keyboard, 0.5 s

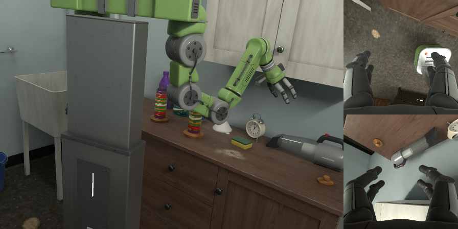R 517 308 1333, 63 77 13, -19 -1 98, 80, tips 18 -49 146, 18 48 147, -18 47 146, -18 -48 146. L -453 587 1657, 0 100 0, 92 0 -39, 126, tips 18 74 147, 18 -74 147, -18 -74 147, -18 74 147. Base. Camera 646, 3 31 95, 100 -9 0

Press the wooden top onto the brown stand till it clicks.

R> d85 f41 s74 e6 j2
